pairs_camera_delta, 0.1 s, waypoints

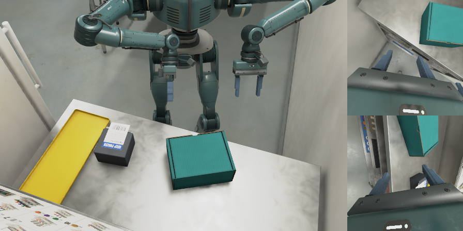R -12 -72 1137, 1 99 15, -1 15 -99, 88. L 272 -84 1071, 2 92 40, -100 3 -2, 66. Base. Camera 1005, -1 -60 -80

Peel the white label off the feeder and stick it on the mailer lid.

R: position x=-1 y=+1 z=+0 rotation rx=+0.3 ry=-0.2 rz=+0.2 | L: position x=+0 y=+2 z=+0 rotation rx=-0.2 ry=+0.3 rz=-0.2 | base forward=-18 left=+5 turn_left=-1.4
